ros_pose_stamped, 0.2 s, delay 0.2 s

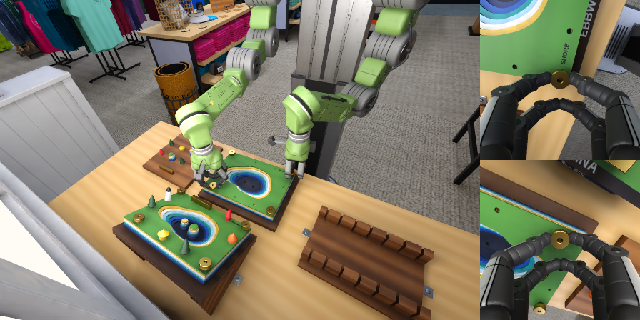R 568 -133 68, -3 -1 -100, 48 -88 0, 18, tips 18 -17 145, 18 17 146, -18 5 141, -18 -5 141. L 404 89 67, -1 3 -100, -98 -22 0, 18, tips 19 17 146, 18 -17 145, -18 -5 141, -18 5 141. Base. Camera 873 235 622, -55 -44 -71, -54 83 -10
right_pose: {position: {x: 0.5682, y: -0.1331, z: 0.0677}, orientation: {x: 0.969, y: 0.247, z: -0.019, w: 0.003}}
right_gripper: {position: 0.0181}
right_thumb: {thumb_x: 0.0185, thumb_y: -0.0166, thumb_z: 0.1454}
right_index: {index_x: 0.0184, index_y: 0.0174, index_z: 0.1460}
right_middle: {middle_x: -0.0184, middle_y: 0.0050, middle_z: 0.1410}
right_ring: {ring_x: -0.0184, ring_y: -0.0054, ring_z: 0.1408}
left_pose: {position: {x: 0.4038, y: 0.0887, z: 0.0672}, orientation: {x: -0.780, y: 0.626, z: 0.013, w: 0.010}}
left_gripper: {position: 0.0179}
left_thumb: {thumb_x: 0.0188, thumb_y: 0.0169, thumb_z: 0.1460}
left_index: {index_x: 0.0184, index_y: -0.0170, index_z: 0.1454}
left_middle: {middle_x: -0.0184, middle_y: -0.0051, middle_z: 0.1407}
left_ring: {ring_x: -0.0184, ring_y: 0.0052, ring_z: 0.1406}
base: {forward: 0.0000, left: 0.0000, turn_left: 0.000}

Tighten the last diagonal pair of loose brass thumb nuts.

right_pose: {position: {x: 0.5669, y: -0.1234, z: 0.0688}, orientation: {x: 0.999, y: -0.048, z: -0.016, w: -0.001}}
right_gripper: {position: 0.0031}
right_thumb: {thumb_x: 0.0183, thumb_y: 0.0005, thumb_z: 0.1384}
right_index: {index_x: 0.0184, index_y: -0.0087, index_z: 0.1339}
right_middle: {middle_x: -0.0184, middle_y: -0.0060, middle_z: 0.1360}
right_ring: {ring_x: -0.0184, ring_y: 0.0057, ring_z: 0.1358}
left_pose: {position: {x: 0.4139, y: 0.0879, z: 0.0676}, orientation: {x: -0.560, y: 0.829, z: 0.008, w: 0.010}}
left_gripper: {position: 0.0029}
left_thumb: {thumb_x: 0.0180, thumb_y: 0.0019, thumb_z: 0.1399}
left_index: {index_x: 0.0184, index_y: 0.0039, index_z: 0.1374}
left_middle: {middle_x: -0.0184, middle_y: 0.0027, middle_z: 0.1380}
left_ring: {ring_x: -0.0184, ring_y: -0.0026, ring_z: 0.1379}
base: {forward: 0.0001, left: 0.0000, turn_left: 0.000}
